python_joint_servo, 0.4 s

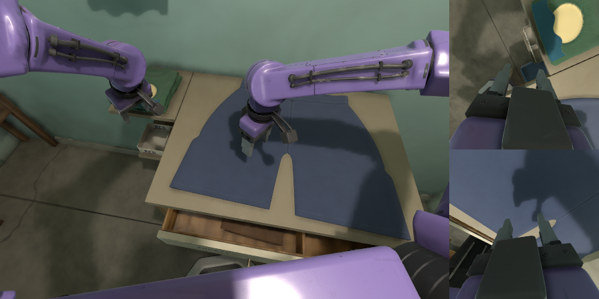R joints 124 40 55 117 -48 -82 53, 431 -136 910, -1 0 -100, 60 -80 0, 55. L joints 145 -7 11 97 -15 -43 81, 574 186 930, 27 21 -94, 60 -80 0, 56. Torso joints 699. Base. Head -8 58. Camera 121 -9 1401, 52 -7 -85, -14 -99 0
right.servo_j([2.156, 0.694, 0.960, 2.047, -0.840, -1.426, 0.919])
right.gripper.move(0.055)
left.servo_j([2.534, -0.129, 0.190, 1.700, -0.265, -0.752, 1.418])
left.gripper.move(0.056)
torso.move(0.699)
base.move(0.000, 0.000, 0.000)
head.move(-0.138, 1.011)

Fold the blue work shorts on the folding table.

right.servo_j([2.158, 0.696, 0.960, 2.052, -0.842, -1.426, 0.921])
left.servo_j([2.537, -0.132, 0.191, 1.703, -0.264, -0.751, 1.420])
base.move(0.021, 0.000, 0.006)
